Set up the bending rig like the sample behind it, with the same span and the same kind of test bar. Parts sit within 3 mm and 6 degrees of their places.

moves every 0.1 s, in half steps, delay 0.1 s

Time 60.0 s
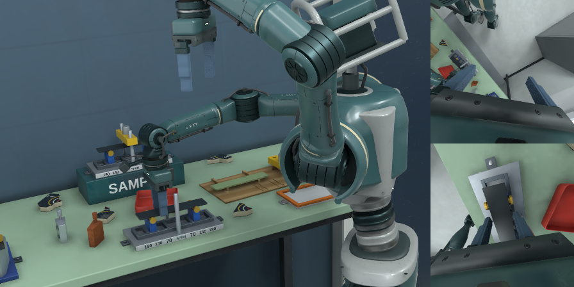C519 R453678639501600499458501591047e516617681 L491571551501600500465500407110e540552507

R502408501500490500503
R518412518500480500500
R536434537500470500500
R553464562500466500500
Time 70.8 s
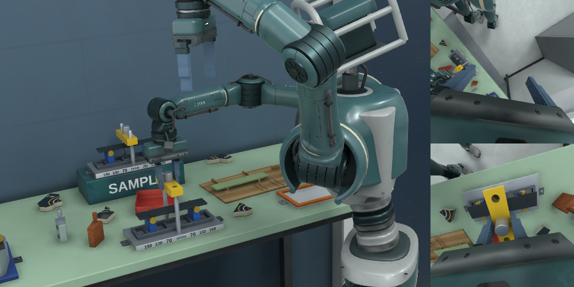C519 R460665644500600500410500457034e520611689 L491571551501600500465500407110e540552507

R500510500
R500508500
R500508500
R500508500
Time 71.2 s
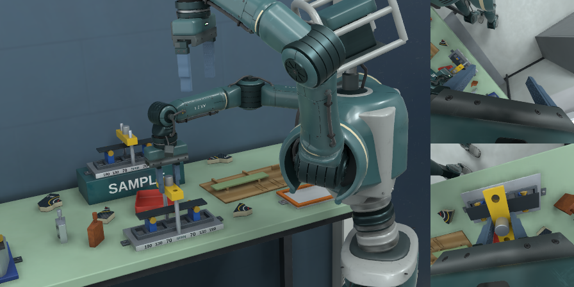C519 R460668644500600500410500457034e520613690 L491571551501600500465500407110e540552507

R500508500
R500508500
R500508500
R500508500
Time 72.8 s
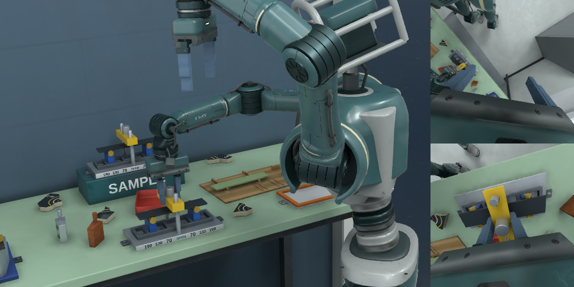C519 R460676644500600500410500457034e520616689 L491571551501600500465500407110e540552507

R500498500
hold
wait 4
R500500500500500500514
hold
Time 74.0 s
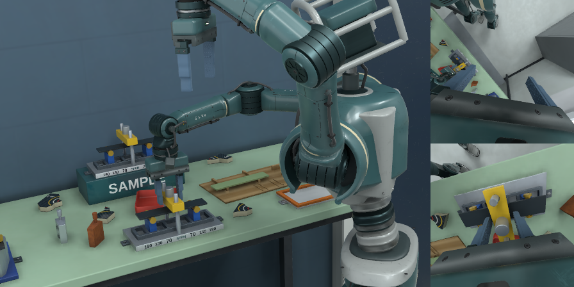C519 R460676644500600500410500457048e520616689 L491571551501600500465500407110e540552507

R502458499
R500434500
R497420505
R494416514
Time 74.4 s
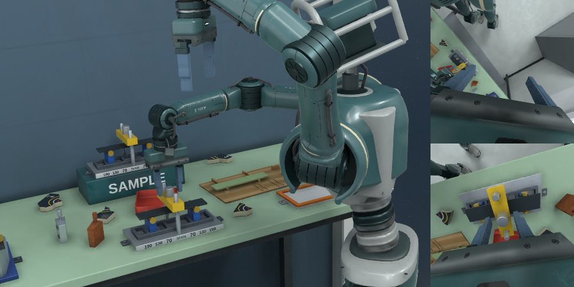C519 R460667644500600500410500457048e520612690 L491571551501600500465500407110e540552507

R490424524499500498500
R486440531
R488460529
R492474521
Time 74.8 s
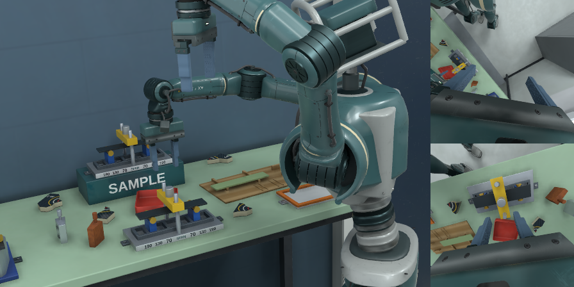C519 R458651648501600499410501457048e520604689 L491571551501600500465500407110e540552507

R495486512
R497494505
R498498501
hold
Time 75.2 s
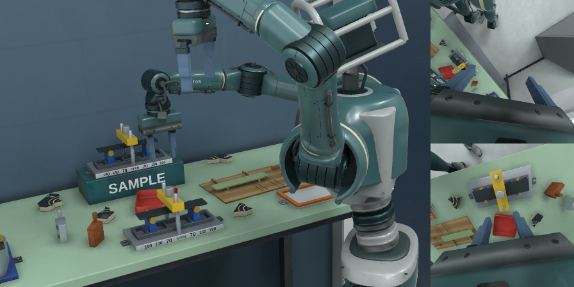C519 R457647652501600500410501457048e521603689 L491571551501600500465500407110e540552507

hold
hold
hold
hold
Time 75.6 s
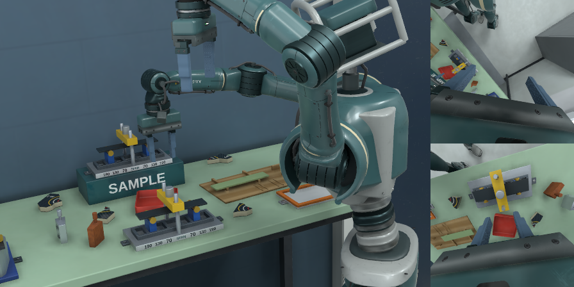C519 R457647652501600500410501457048e521602689 L491571551501600500465500407110e540552507

hold
hold
hold
hold
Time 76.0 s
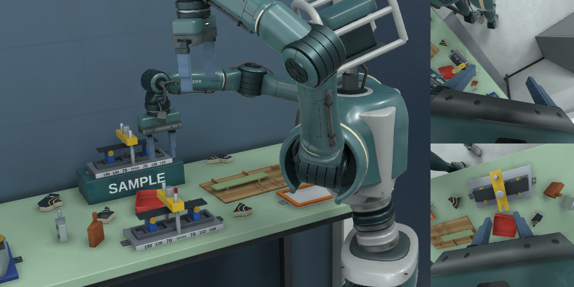C519 R457647651501600500410501457048e521602689 L491571551501600500465500407110e540552507

done
